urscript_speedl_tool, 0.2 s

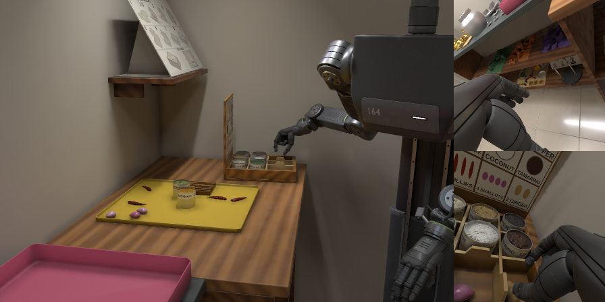R 209 444 1802, -31 95 -9, -78 -20 59, 14, tips 12 21 104, 13 59 105, 5 36 60, -8 36 51, -18 33 46. L 384 518 898, 0 100 -1, 86 0 51, 81, tips 13 10 103, 18 -89 104, 3 -90 105, -11 -90 102, -24 -88 86. Base. Camera 521, 0 24 97, 100 0 0

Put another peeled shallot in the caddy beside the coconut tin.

speedl(in_tool([0.213, 0.029, 0.032, 0.10, 0.00, 0.03]), a=5) # right
rq_move(211) # right
set_thumb([0.000, 0.000, 0.000]) # right
set_index([0.000, 0.000, 0.000]) # right
set_middle([0.000, -0.001, 0.005]) # right
set_ring([0.000, -0.007, 0.004]) # right
set_little([0.000, 0.000, 0.000]) # right
speedl(in_tool([0.000, 0.000, 0.000, 0.00, 0.00, 0.00]), a=5) # left
rq_move(0) # left
set_thumb([0.000, 0.000, 0.000]) # left
set_index([0.000, 0.000, 0.000]) # left
set_middle([0.000, 0.000, 0.000]) # left
set_ring([0.000, 0.000, 0.000]) # left
set_little([0.000, 0.000, 0.000]) # left
set_base([0.000, 0.000, 0.00])
